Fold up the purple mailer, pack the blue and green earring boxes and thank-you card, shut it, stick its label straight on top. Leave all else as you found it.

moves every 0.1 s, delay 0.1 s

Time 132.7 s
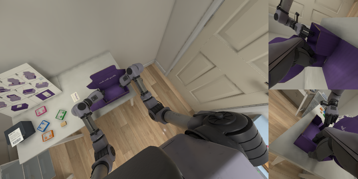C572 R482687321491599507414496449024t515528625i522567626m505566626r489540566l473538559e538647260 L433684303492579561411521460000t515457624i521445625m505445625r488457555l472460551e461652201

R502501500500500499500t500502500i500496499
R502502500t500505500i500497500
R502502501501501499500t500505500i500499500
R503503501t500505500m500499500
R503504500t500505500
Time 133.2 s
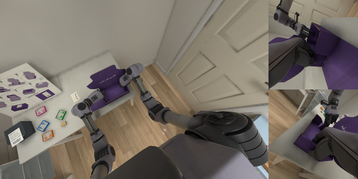C572 R482687321492599508414497450019t515532625i522566626m505566626r489540566l473538559e537647260 L433684303492579561411521460000t514457624i521445625m505445625r488457555l472460551e461652201

Rt501506498i500494498m500496498
R502503501499500500500t502519492i499486496m500489495r500500498l500500498
R503501501498500502500t504531485i498480493m500482492r500500497 Lm500518489
R504499501498501503500t505535483i498479493m500481492r500500497l500500497
R503499501497501504500t505534483r500500497
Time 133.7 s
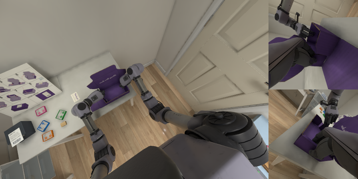C572 R483688321490599506414494450015t514535624i522565625m505565625r489540564l473538557e538647260 L433684303492579561411521460000t514457624i521446625m505445625r488457555l472460551e461652201

R502498501497500506500r500500497l500500498
R502498501496500507500r500500497l500500498
R502499501496500506500m500485493r500500497l500500498
R501500501496500506500
R501499501497500506500i499486494m500488494r500501497l500501498
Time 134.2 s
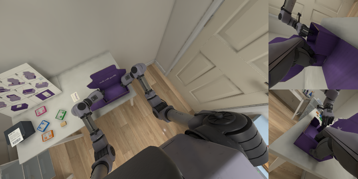C572 R483687321481598501414483451006t514538623i522559624m505559624r488541560l473538554e544648263 L432684303492579561411521460000t514457624i521446625m505445625r488457555l472460551e460652201

R501499500497500505500t505532483i499486494m500487494l500501498
R500500500
Rt505531484r500501498l500501499
hold
hold
R499502499503500495500t505525488i499489496m500490495r500500498l500501499 Lt507469484m500519488
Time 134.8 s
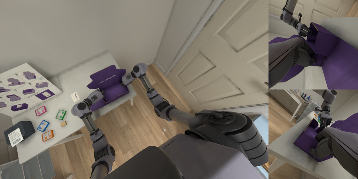C572 R483687321475597498416478451004t514540623i521558624m505558624r488543557l472539552e548649265 L432684303492579561411521460000t514457624i521446625m505445625r488457555l472460551e460652201

R498505499506500489500t504521491i499491497m500492496
R497506498505501491500t503517493i499492497m500493497
R499506499t503515495i500494498m500495498
R501507499t502513495m500496498
R500509499t502512496i500495498
